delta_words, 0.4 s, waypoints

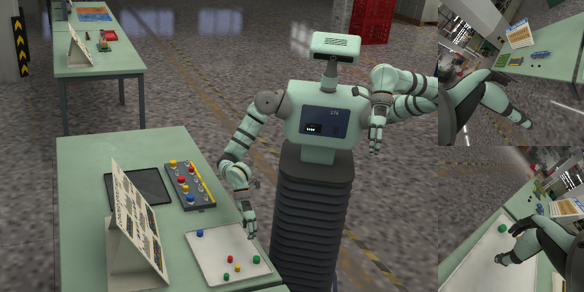R 145 973 1296, 0 100 1, 31 1 -95, 52, tips 13 7 105, 18 71 105, 4 72 105. L 481 571 1211, 0 100 0, 20 0 98, 81, tips 13 10 103, 18 -89 104, 3 -90 105. Base. Camera 1056, 2 44 90, 100 -4 0

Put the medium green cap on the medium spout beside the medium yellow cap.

R right 32 down 27 near 68 tipnear 1 close 1t500500500i500500500m500501500 L right 1 B500500500
